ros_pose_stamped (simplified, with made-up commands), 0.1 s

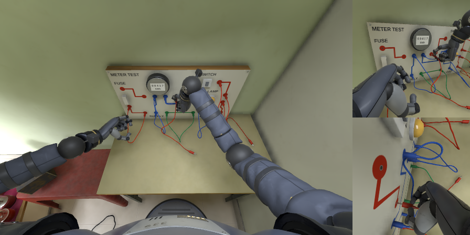R 629 6 194, 50 68 -54, -9 -58 -81, 1, tips 17 34 106, 19 56 109, 6 45 64, -10 42 57, -21 41 52. L 451 202 193, 19 -67 -72, -97 0 -26, 17, tips 17 -24 107, 17 -69 108, 7 -43 74, -10 -40 66, -22 -39 60. Base. Head 0 52. Camera 126 0 694, 62 0 -78, 0 -100 0
right_pose: {position: {x: 0.6288, y: 0.0064, z: 0.1945}, orientation: {x: -0.863, y: 0.158, z: -0.211, w: 0.431}}
right_gripper: {position: 0.0015}
right_thumb: {thumb_x: 0.0171, thumb_y: 0.0339, thumb_z: 0.1065}
right_index: {index_x: 0.0186, index_y: 0.0561, index_z: 0.1086}
right_middle: {middle_x: 0.0063, middle_y: 0.0447, middle_z: 0.0642}
right_ring: {ring_x: -0.0098, ring_y: 0.0421, ring_z: 0.0575}
right_little: {little_x: -0.0214, little_y: 0.0413, little_z: 0.0522}
left_pose: {position: {x: 0.4507, y: 0.2025, z: 0.1928}, orientation: {x: 0.622, y: -0.687, z: 0.337, w: 0.166}}
left_gripper: {position: 0.0169}
left_thumb: {thumb_x: 0.0168, thumb_y: -0.0244, thumb_z: 0.1069}
left_index: {index_x: 0.0169, index_y: -0.0693, index_z: 0.1077}
left_middle: {middle_x: 0.0066, middle_y: -0.0432, middle_z: 0.0744}
left_ring: {ring_x: -0.0101, ring_y: -0.0401, ring_z: 0.0663}
left_little: {little_x: -0.0216, little_y: -0.0392, little_z: 0.0597}
base: {forward: 0.0000, left: 0.0000, turn_left: 0.000}
head: {pan: 0.000, tilt: 0.901}

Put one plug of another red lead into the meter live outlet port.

right_pose: {position: {x: 0.6348, y: 0.0066, z: 0.1942}, orientation: {x: -0.865, y: 0.157, z: -0.206, w: 0.431}}
right_gripper: {position: 0.0003}
right_thumb: {thumb_x: 0.0175, thumb_y: 0.0380, thumb_z: 0.1045}
right_index: {index_x: 0.0195, index_y: 0.0509, index_z: 0.1061}
right_middle: {middle_x: 0.0063, middle_y: 0.0447, middle_z: 0.0643}
right_ring: {ring_x: -0.0099, ring_y: 0.0420, ring_z: 0.0574}
right_little: {little_x: -0.0210, little_y: 0.0414, little_z: 0.0523}
left_pose: {position: {x: 0.4506, y: 0.2024, z: 0.1928}, orientation: {x: 0.622, y: -0.687, z: 0.337, w: 0.166}}
left_gripper: {position: 0.0168}
left_index: {index_x: 0.0172, index_y: -0.0692, index_z: 0.1082}
left_middle: {middle_x: 0.0066, middle_y: -0.0432, middle_z: 0.0745}
left_ring: {ring_x: -0.0102, ring_y: -0.0398, ring_z: 0.0668}
left_little: {little_x: -0.0213, little_y: -0.0392, little_z: 0.0598}
head: {pan: -0.001, tilt: 0.901}
